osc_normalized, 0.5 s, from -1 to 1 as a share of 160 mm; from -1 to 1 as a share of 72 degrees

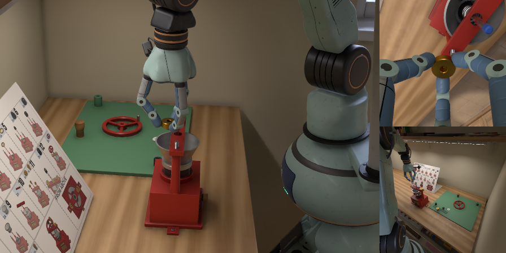R 357 318 240, 0 -1 -100, -100 -3 0, 23, tips 0 -19 146, 17 11 146, -17 10 146. Base. Camera 312 1267 692, 0 -90 -44, -100 -3 4

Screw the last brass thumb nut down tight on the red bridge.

[-0.089, -0.005, -0.001, -0.001, 0.002, 0.037, 0.88, 0.000, 0.000, 0.000, 0.000, 0.000, 0.000, 0.000, 0.000, 0.000, 0.000, 0.000, 0.000]
